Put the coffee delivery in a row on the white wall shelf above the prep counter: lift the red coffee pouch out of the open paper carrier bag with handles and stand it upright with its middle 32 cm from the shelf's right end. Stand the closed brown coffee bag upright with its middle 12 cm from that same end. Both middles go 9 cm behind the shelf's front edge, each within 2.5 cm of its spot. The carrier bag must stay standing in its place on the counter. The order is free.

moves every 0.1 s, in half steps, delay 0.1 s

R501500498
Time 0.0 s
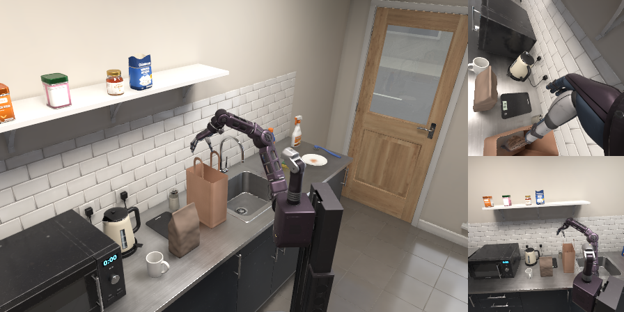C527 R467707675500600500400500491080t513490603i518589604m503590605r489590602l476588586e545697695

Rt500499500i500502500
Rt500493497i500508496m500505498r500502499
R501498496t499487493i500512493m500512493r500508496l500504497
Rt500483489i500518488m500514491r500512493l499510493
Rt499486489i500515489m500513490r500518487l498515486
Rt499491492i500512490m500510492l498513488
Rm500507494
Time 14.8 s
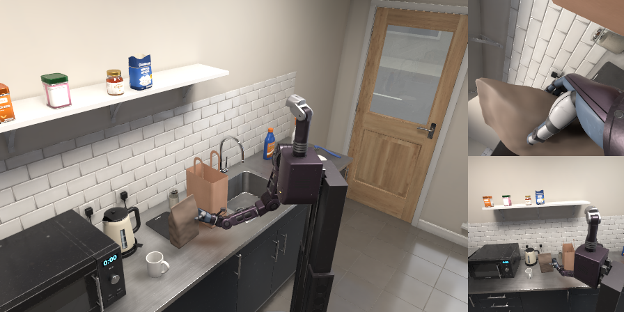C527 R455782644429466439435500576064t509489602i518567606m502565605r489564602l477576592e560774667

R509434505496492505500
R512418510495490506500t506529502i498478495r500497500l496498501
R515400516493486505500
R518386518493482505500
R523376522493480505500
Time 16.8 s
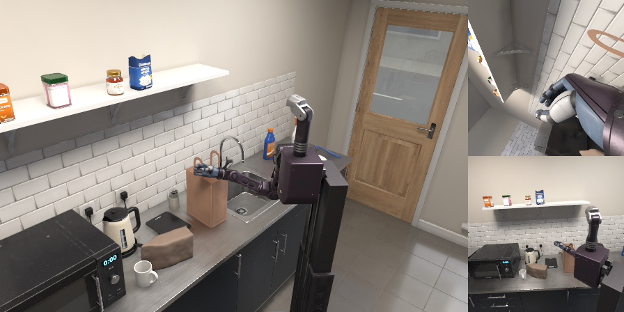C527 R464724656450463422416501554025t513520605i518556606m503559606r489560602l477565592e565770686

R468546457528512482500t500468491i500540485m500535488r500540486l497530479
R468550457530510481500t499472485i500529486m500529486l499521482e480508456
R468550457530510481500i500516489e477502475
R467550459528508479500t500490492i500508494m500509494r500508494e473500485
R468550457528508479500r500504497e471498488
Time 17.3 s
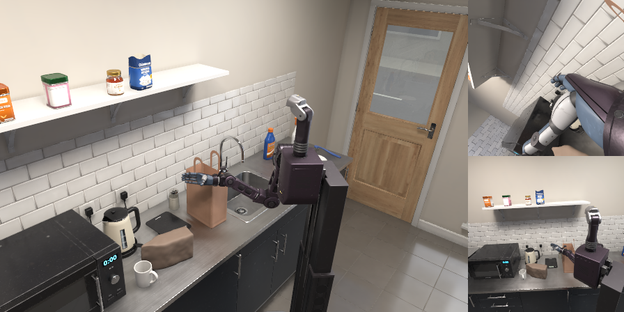C527 R456737646438491422421500562080t512476595i518606593m503607593r489607590l475602574e560774672

R468552454528508479500t501498497l499503496e468496491
R471552454528506479500e467492493
R470550456530506478500e460490495
R470550456528506477500e453488497
R471550454528508477500e449486498
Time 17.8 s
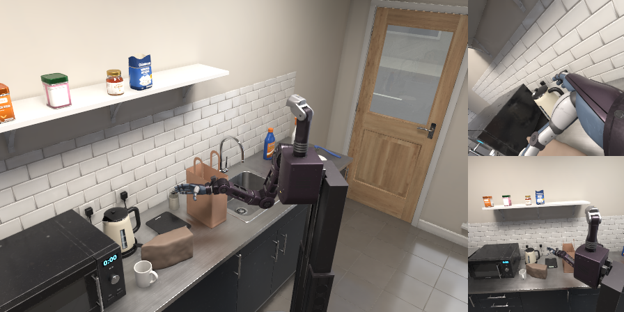C527 R447751635435522427425498566080t513469589i518610590m503610591r489611587l475603572e551772669

R471548454528508477500e444480497
R474546454528508474500e439476495
R474546454526508472500e434472491
R474544454528508471500e431466483
R475540455528508471500e435466465
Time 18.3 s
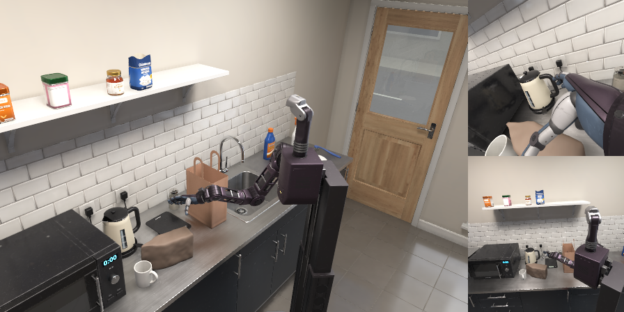C527 R439765624439552441430498571080t513469589i518610590m503610591r489611587l475604572e536767668

R480536456526510470500e443468446
R484530454524512466500
R487522457523512464500
R490514462519512469500e476470408
R494508474514510475500e500480392
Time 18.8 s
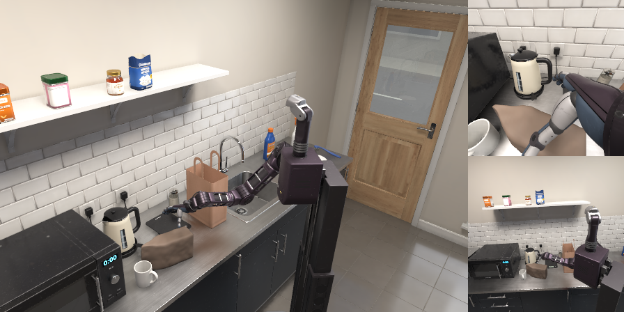C527 R434775614453579461437501578080t513469589i518610590m503610591r489611587l475604572e521758654

R501506480509506484500e512488415
Re508494460
R503500500501502498500
hold
hold
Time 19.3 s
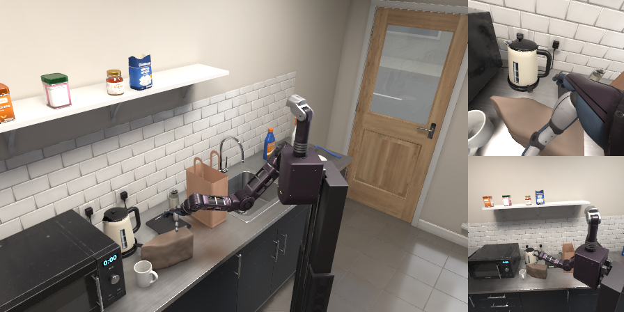C527 R433777610463587469441504581080t513469589i518610590m503611591r489611587l475604572e522755638

hold
R503498497
R504498498
R504498498
hold
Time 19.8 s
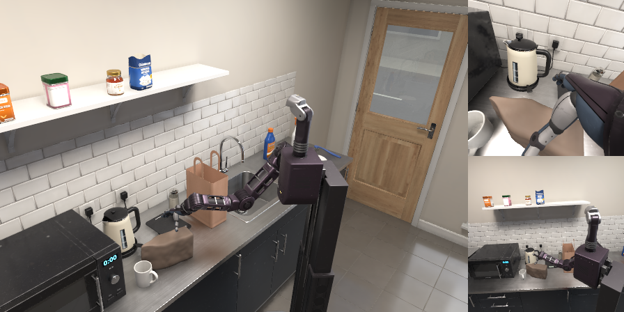C527 R433777611463587469442504581080t513469589i518610590m503611591r489611587l475604572e522755638

hold
R498514496504500501500e496500507
R494532495510500503500e488496514
R488544495512500505500e485492514
R487546497512500505500e485486508
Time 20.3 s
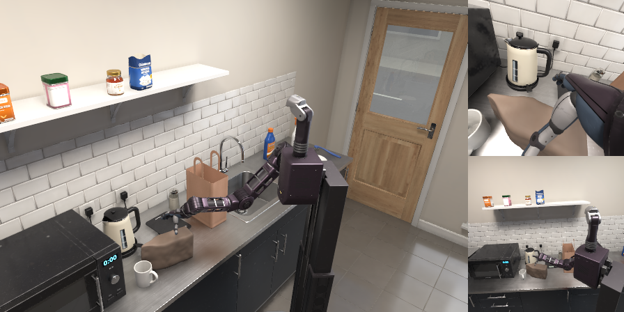C527 R432781610461588473442499581080t513469589i518610590m503611591r489611587l475604572e520755639

R488548495512500505500e483484501
R490548494512500505500e483480496
R491550492510500503500e482476487
R491548492509500502500e481472479
R492544493509502502500e482468472
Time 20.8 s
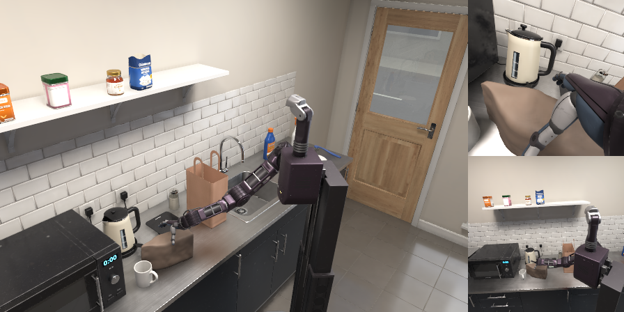C527 R428794609458589482442489581080t513469589i518610590m503611591r489611587l475604572e516750639

R495536493506502502500e486468467
R497520497e493478478
Re497490492
Rt500499500
hold
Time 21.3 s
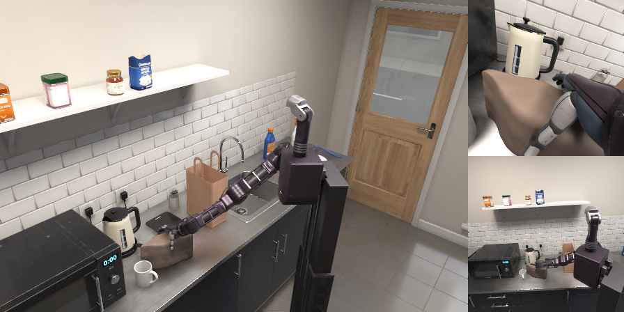C527 R427800609457589485443486581080t513469589i518610590m503611591r489611587l475604572e513744633

hold
Rt499500499i500498501m500498501r500499501l500500499
Ri500494504m500494504r500495504l502495505
Ri500495504
R503500500i500496503m500495504r500496504l501495505
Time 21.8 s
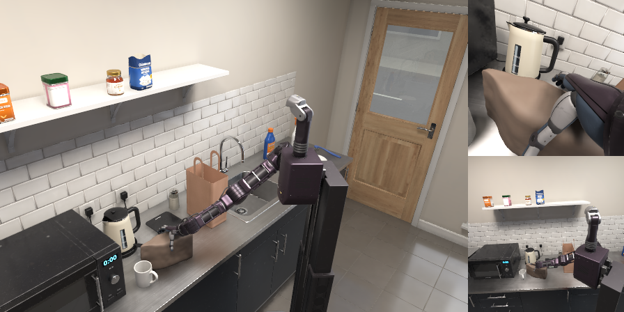C527 R427801609457589485443486581080t513468588i518607592m503607594r489608590l476600576e513744633

Ri500496503m500496503r500496504l500501500
Ri500496503m500496503r500496503
Rm500496504r500495504
Ri500497503m500496504r500494504
Ri500496503m500495503
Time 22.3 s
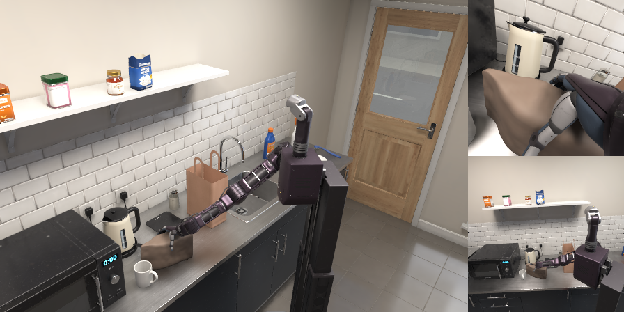C527 R427801609457589485443486581080t513469588i518601596m503601599r489602595l476599577e513744633

Ri500495503m500494503r500494503
Ri500494503m500494503r500495503
Ri500495503m500495503r500495503
Rm500495503r500496503
Ri500497502m500495502r500495502
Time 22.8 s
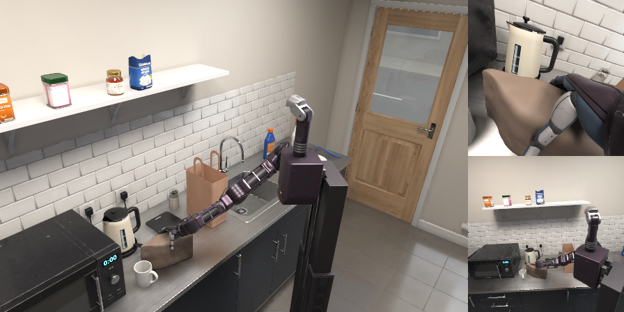C527 R427801609457589485443486581080t512469588i518594601m503593604r489594600l476599577e513744633

Ri500496502m500495501r500495502
Ri500496502m500495500r500494501
Ri500496502m500495500r500494500
Ri500499501m500495500
Ri500501499m500494500r500495500
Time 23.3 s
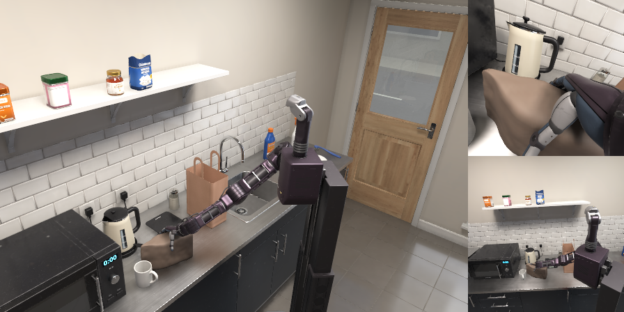C527 R427801609457589485443486581080t512469588i518591603m503585605r490585602l476599577e513744633

Rm500494500r500495500
Rt500506504i500493502m500498500r500498500
Rt500516510i500485504m500495500
Rt500523514i500481505m500492501
Rt499516509i500486504m500493501
Rt498511504i500483503m500489499r500495500
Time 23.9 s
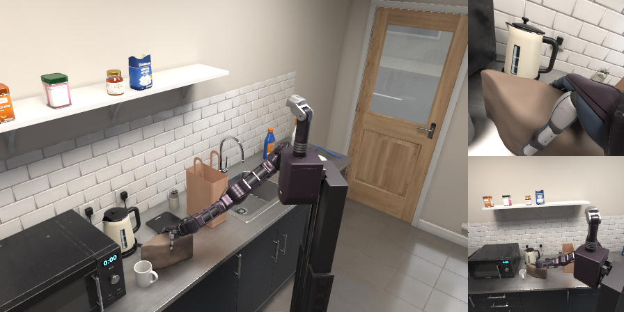C527 R427800609457589486443486581080t514479598i518587605m503580605r490581602l476599577e513744633

Rt499512504i499480502m500486499r500492500
Rt499514504i499480501m500485499r500492500
Rt499516504i499483500m500485499r500495500
hold
Rt499516504
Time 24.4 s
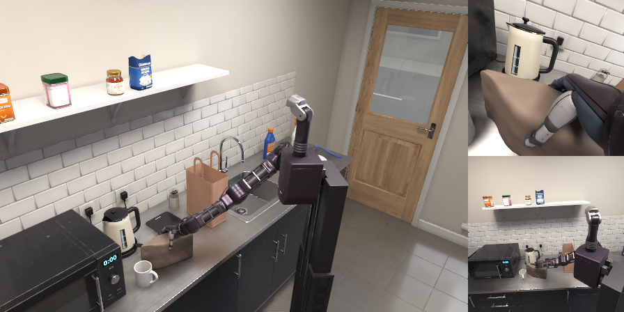C527 R427800609457589485443486581077t513486601i518576606m503575606r490573602l476599577e513744633

Rt498517504i500484499m500484498r500497500
Rt498521503i500483498m500484498r500495500
Rt498524503i500483498m500483498r500495500l500499501
Rt498526503i500483498r500496500
Rt499527502i500483498
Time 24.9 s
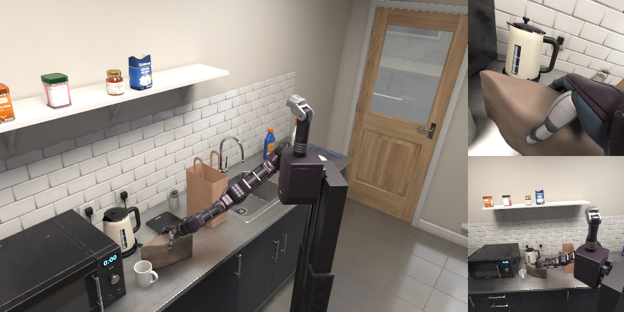C527 R427800609457589485442487581070t512489603i517572606m503571606r490568602l476599577e513744633

Rt499528502i500482498m501484497
Rt499529502r500495500l500499501
Re506502490
hold
Re510504485
R501500498t499529502i499483498r500498500l500499501
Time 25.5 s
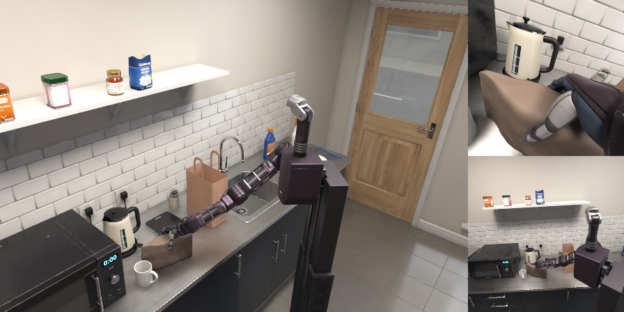C527 R427800609458589484442487581067t512490603i518570606m504570606r490566602l476597578e513744633

R502490501502500501500e515518497
R502476507500498503500e520528514
R504462517496496507500m500486498r500499500l500499501e525542535
R509452529491494511500
R517452541484490513500
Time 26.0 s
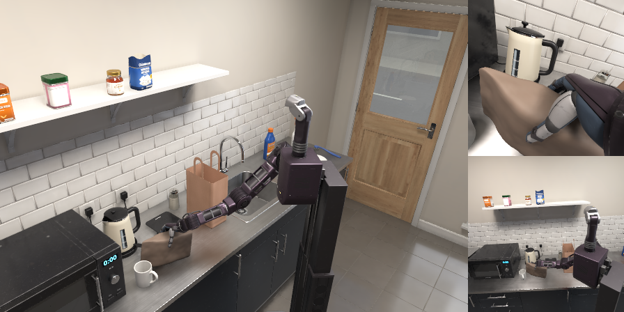C527 R427796611456588482441487580067t512490603i517570606m503570606r489566603l476596580e518750635

R519460548480488514500
R519470548477486517500
R519480545474486518500
R520484541473488519500
R521484537473488519500
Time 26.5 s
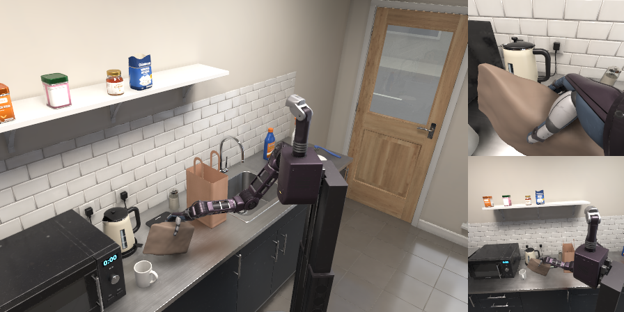C527 R431789623448576460434494575067t510490603i517570606m503570607r489566603l476596580e529764652

R524486534472490518500t503530502i500484498l500499501
R523486528470490519500e538516557
R522488524470490519500e536512550
R523488520470492519500m500485496r500497500l500494505e537510540
R524488515469494518500e538512530
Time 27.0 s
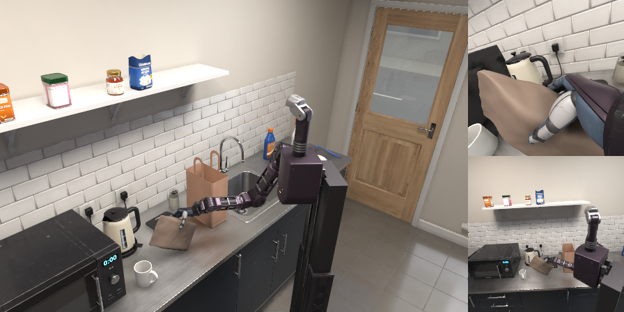C527 R436787630442554439428501569067t508491603i517570606m503570607r489567603l476595581e540769667

R525488514467496520500e538512520
R526488509469498521500
R526488509469498521500
R529488506469500521500
R529490506470504522500
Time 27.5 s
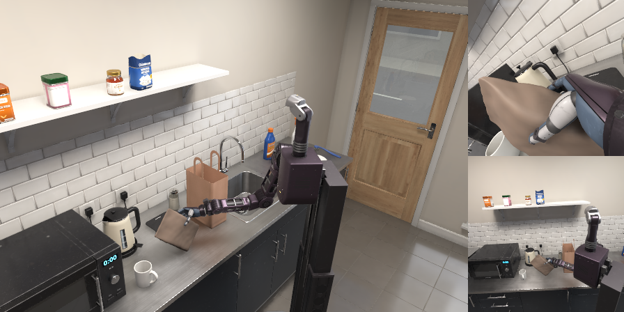C527 R442784633437524426425506566067t507491603i517570606m502570606r489567603l476589585e550772670

R529492503472506523500
R530494502471508525500t508530502r500498500l499500500
R530494502472510526500
R533496502475512526500
R533496502478514526500l498499501
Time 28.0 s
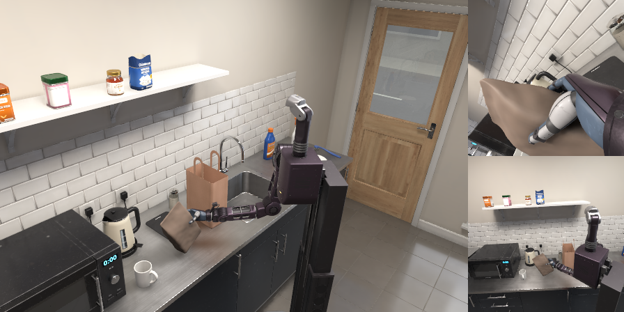C527 R449782635430492429428506569066t507491603i516570606m502570606r489567603l476590585e560775658

R531496500479516527500e513498451
R531498500482516527500r499499500l498498502e505496460
R528500501486518525500m502486497r499500500l499496502e500496469
R524500500489516522500e495496478
R518496500493512518500e493498486
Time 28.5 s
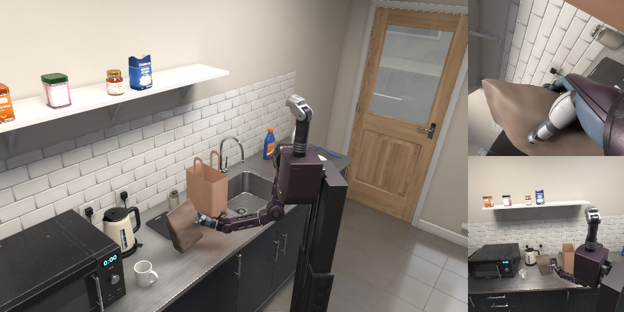C527 R456783636425467442438501579066t509491603i516570606m502570606r488566603l475587586e564775646

Rl499502499e495498493
R505494497496502505500
R503494497
Rr501499500l499498501
R501494498497500503500
R503494497
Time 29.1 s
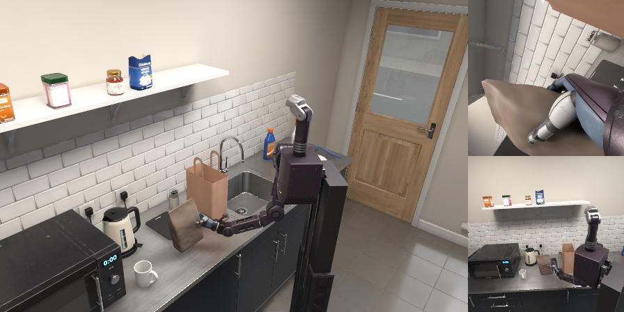C527 R457783636425462446441500581066t509491603i516570606m502570606r489566603l475588585e563774644

R503490497497500503500
R503476500497498503500e507504514
R503462503496496505500e512506526
R503448508496494505500e514506536
R505436512495492506500l499498501e516504546
R506422518493488508500
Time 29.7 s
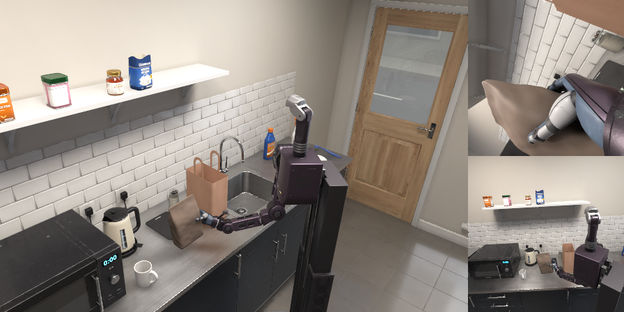C527 R458777637427461445440500580066t509491603i516570606m502570606r489566603l475588586e565775649

R509410523495484509500
R509400526495482509500
R511398530493482508500
R511396533492482509500
R511398533492484509500
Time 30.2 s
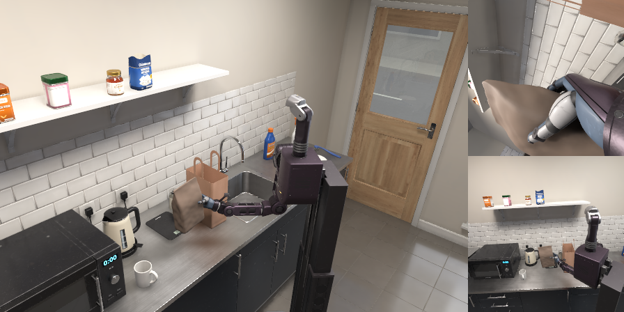C527 R459755644437456436429500571066t509491603i516570606m502570606r489566603l475586586e569776663

R511398533492484509500
R513398534492484509500
R513398537493486508500
R516400540492486506500
R517402538492488506500
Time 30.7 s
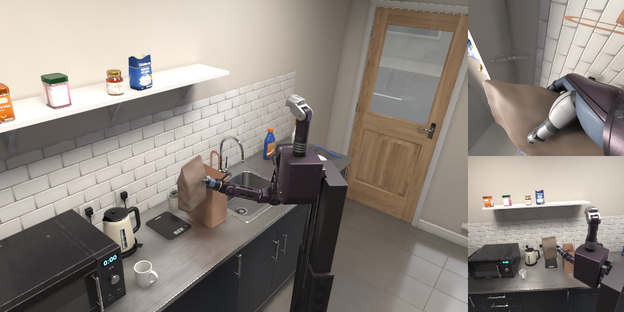C527 R462730654449450430420499560066t509491603i516570606m502570606r489566603l475586586e566772680

R519402540495488506500
R517402541495490506500i501483498r500498499l499498501
R520404544493492505500
R521404547493494505500
R523406546495496503500
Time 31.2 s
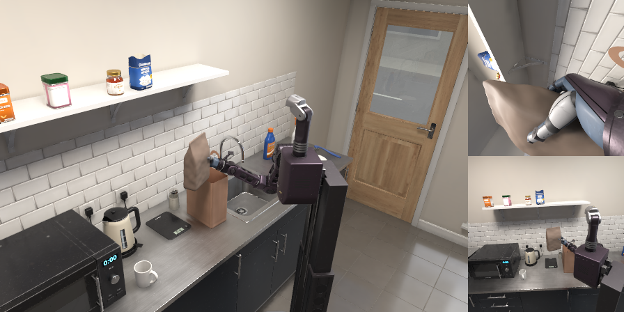C527 R467706665458446427414498551066t509491603i516570606m502569606r489566602l475586586e561765696

R526408549e492454562
R528410550e496450563
R528412553499502502500e497452553
R528412553499504502500e496458544
R531412553499506502500e500454543
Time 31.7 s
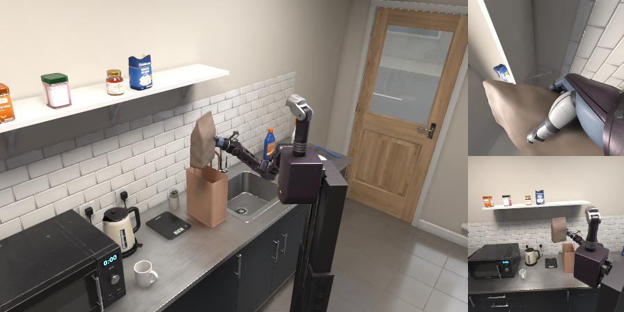C527 R473683679459445427413498550066t510491603i516570606m502569606r489565602l475586586e559752712

R533414554499510502500t504530501m502486497l500500501e503454539
R533414554499512502500e503454537
R534414556498512499500e501454533
R535412554498514499500i501484498r500501500l500495503
R535412551497516500500
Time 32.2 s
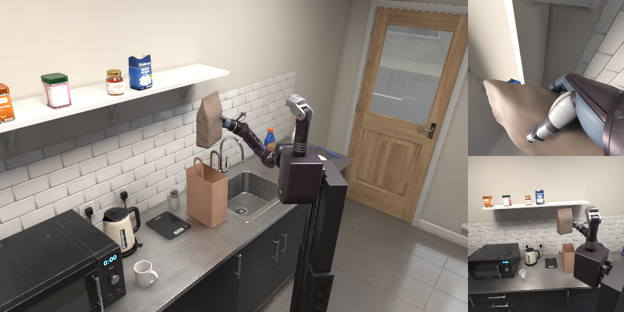C527 R480662694453447429418498557065t511491603i516570606m503569606r489565602l475588586e561738723

R532408549497516500500m501487498r500499500l500493503
R532410543496516499500r501497500l500494503
R531406540494516500500e498432527
R530402539494516500500i501483498m501486497r500500499l499502499
R528400532493514502500r500502500l500496502
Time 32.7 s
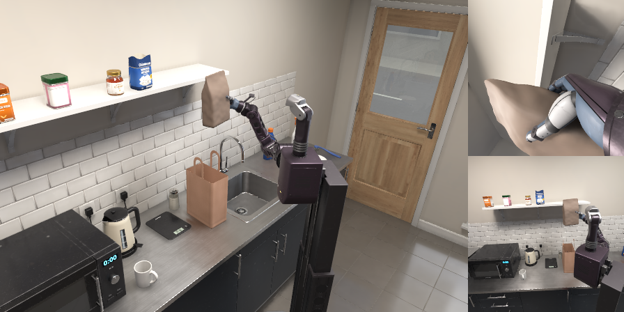C527 R488640708443448437426499567065t512491603i516570606m502569606r490564602l475583589e559723730

R525400529492516501500
R520398525490516502500t501529501i501484498r500498500l500494503
R519398521490516502500
R517398520492518503500
R514402520492520503500t500530501r500501500l501496501
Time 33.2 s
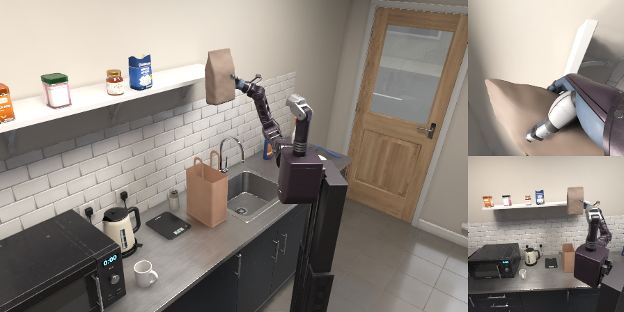C527 R494615717434446447436503577065t512491603i516569606m502568606r490564602l475581590e560700734

R510406522490522505500
R504416520492522503500i501483498r500502500l501494502
R501430517493522502500r500499500l500493502
R498444514495520503500e498454487
R497460513496518505500r500497500l499496501
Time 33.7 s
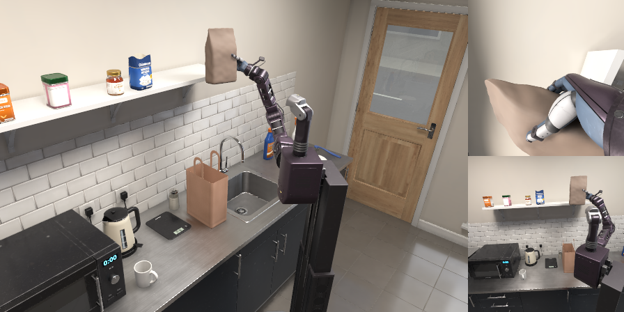C527 R495594724427443463451506587065t512491603i516569606m502568606r490565602l476577591e563678732

R495472509497514503500m501486497r500501500
R499482504
hold
Rt500530501m502486497r500499500
hold
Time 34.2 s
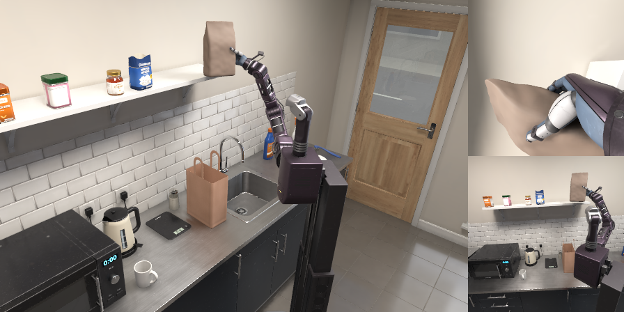C527 R494588727424442471460507591065t512491603i516569606m502568606r490565602l475575591e562673730

hold
R493486502500506503500
R484474515506514505500r500501500l500498501
R470468532509522505500
R460474547507530504500
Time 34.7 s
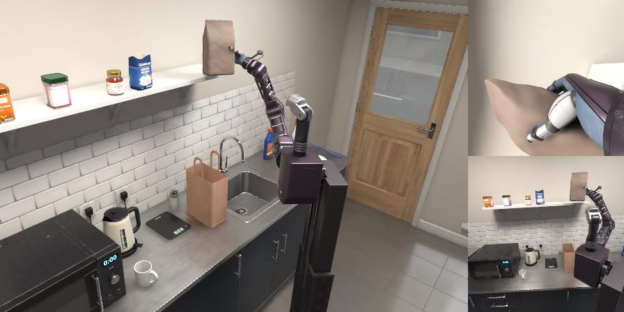C527 R493586729423443473464504593065t512491603i516569606m503568606r490564602l475575591e561671730

R452484556504536501500r500499500
R451496561504536498500
R453504557501534498500
R459512554501532498500r500501500l501498501
R469514542498526499500
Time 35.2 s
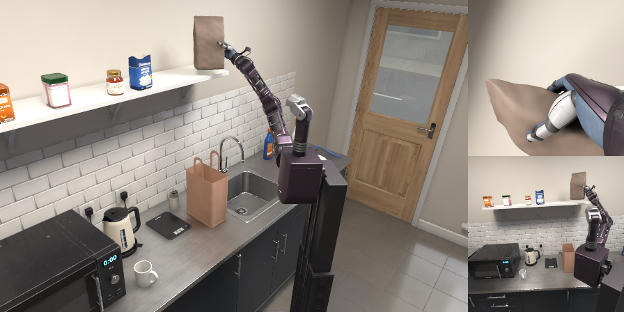C527 R481584746416446492492499600064t512491603i516569606m503568606r490564602l475576591e557664726

R479512527497520500500
R488510514499514502500m501487497r500499500
R493510508499510502500t499530501r500498500l500498501
R498512506
R499514504500504503500r500501500l501498501
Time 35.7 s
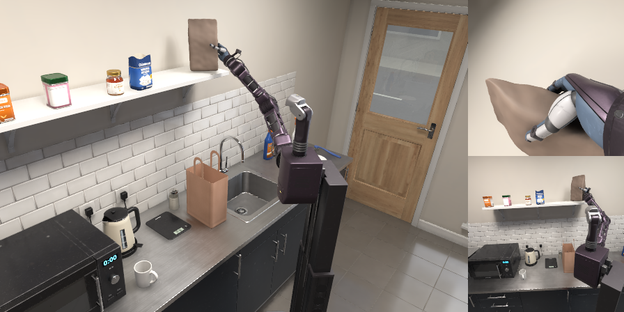C527 R474589755415448507509498600064t513491603i516569606m502567606r490564602l475577591e553663724

R500510500
hold
Rl501497501
R498498496r500499500
R498498496499500502500
R501502496500500500500t498519503i501489499m501492499l500499500
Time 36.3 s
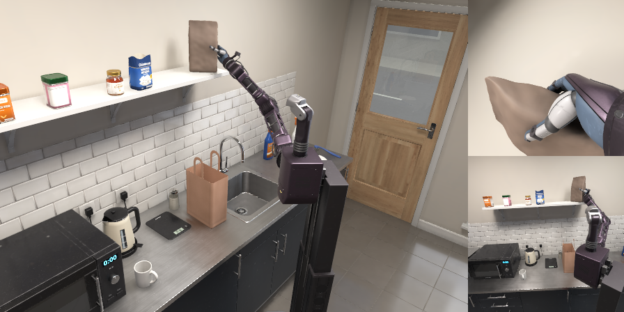C527 R474592756415447508511498599065t514491603i516569606m503568606r489565602l476577591e552665725

Rt499504501i500497500m500498500r500501500l500501500
Rt500499500i500502500m500502500r500503500l500502499
Rt500498500i499504500m500504500r500505500l500503499
Rt500496499i500509500m500508499r500510500l500504498
Rt499491495i500522496m500527496r500526498l500515491
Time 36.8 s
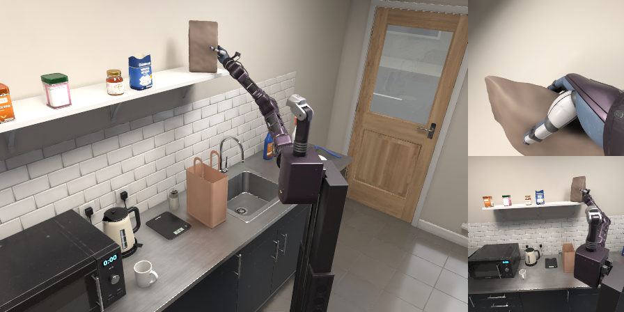C527 R474592755415447508511498599072t514486602i516572606m503570606r489567602l476579590e553665726

Rt500482486i501531488m500535488r500534490l498524480
Rt498481481i501526487m500530487r500533486l498527473
Rt495484480i501519487r500521488l499515484
Rm501508493r500511493l500504495
Rt499492487
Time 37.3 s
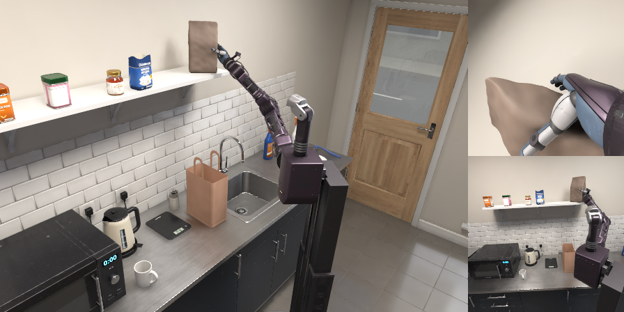C527 R474592755415447508511498599080t513470590i517605594m503607594r489607590l473607567e553665726

Rl501498502
Rt503494490
Rt504493490
R498498496t505493491
Rt506493491
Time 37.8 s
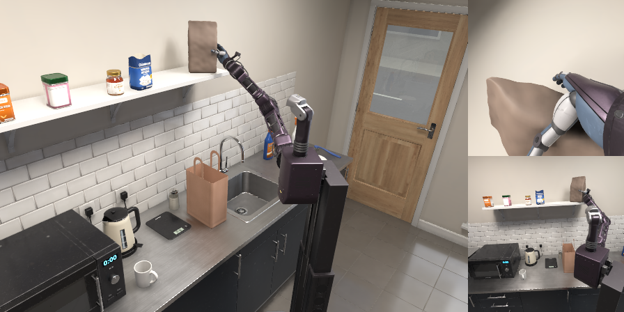C527 R474592756415447508511499599080t508469588i517610590m504611590r489611588l474605569e553665726

Rt507493491
Rt507493491
Rt508493491
Rt506493492
R497500495
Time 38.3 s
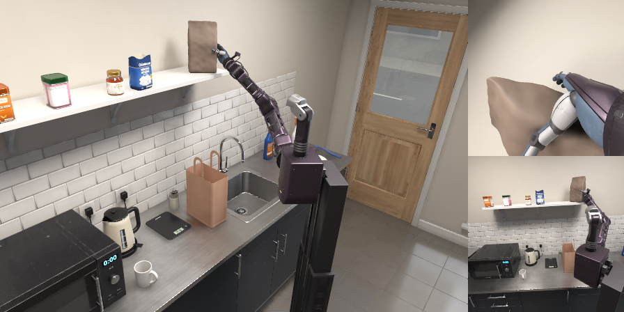C527 R474592756415447508511498599080t514468588i517610590m504611590r489611588l474605569e553665726

hold
Rt501494492
hold
Rt500494493
Rt499496496i500497502m500497502r500497502l501499503
R521500497500500497500t498506508i500487510m500488510r500488509l502491510
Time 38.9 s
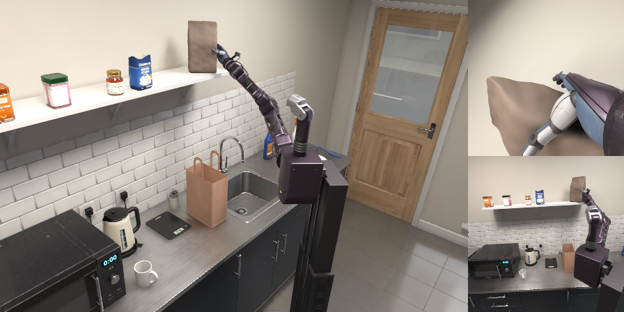C527 R474592756415447508511498599080t516468588i517610590m504611590r489611588l474605569e552665726

R554500496498498493500t497512510r500488509l502491510
R582504494494494482500t498512510i500487509m500488509r500488508l502492508
R597512485492490467500t499509505i500486507m500487507r500488507l501491508
R586522474489486454500t500505503i500487506m500487505r500489506l500490508
R561532463489482446500t500505502i500488504m500487503r500489504l500490507
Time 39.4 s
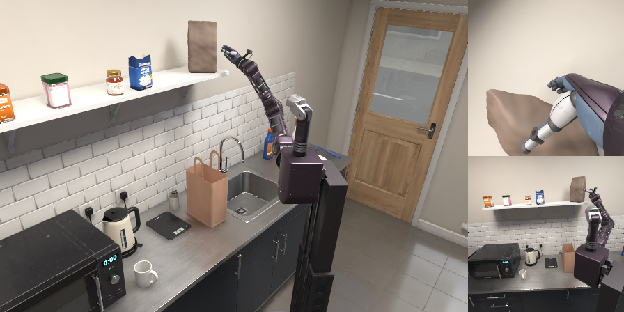C527 R490595754407463506506502600080t513480599i517592603m504594603r489594600l476593582e560670729

R534540458490482444500t500506503i500491502m500489501r500489501l500489506
R514546456492484448500t500508504i500487501m500487501r500488500l501491504e532472490
R502550457490486450500t500508504i500488500m500487500r500488500l500492504e551460483
R497564455488488450500t500511503i500490500m500489500r500488500l500497502e569450475
R494580452485488450500t500511502i500497500m500495500r500495500l500492502e570450471
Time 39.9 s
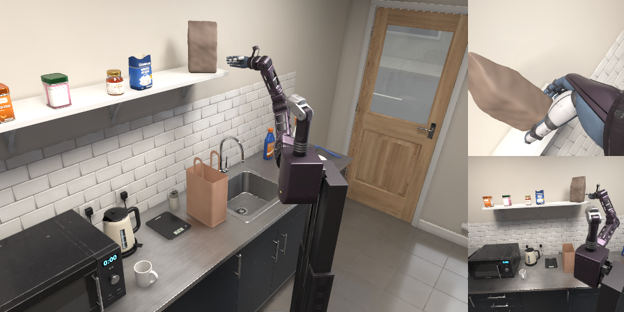C527 R496608743401509494495512599070t513490604i517573606m504574605r489576602l477579590e569664727

R488592450484490454500t500512501i500497500m500497500r500495500l500494501e553460472
R478600449482494456500t500511500r500498500l500495500e536466473
R468604449481496460500t500509500l500500499e526466472
R462608449483498464500t500502500i500497500m500498500l500501499e522460469
R462608449484500470500t500498500i501500500m499500500l499503499e515454461
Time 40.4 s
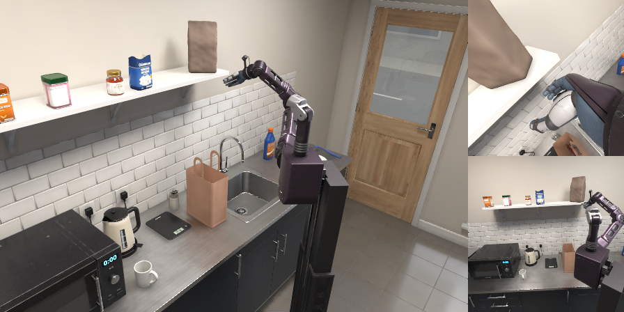C527 R492634731411542484497530595049t513507605i517569606m504569605r490570602l478569593e583653720

R465610449482502472500t500502500l499503498e500460466
R466606450482504474500i500501500l499503498e479478485
R462610452482504474500t500502500l499503498e462490499
R460610455484504476500i500499500m500499500l499503498
R458614454485506477500t500514498i500492499m501495499l499503498
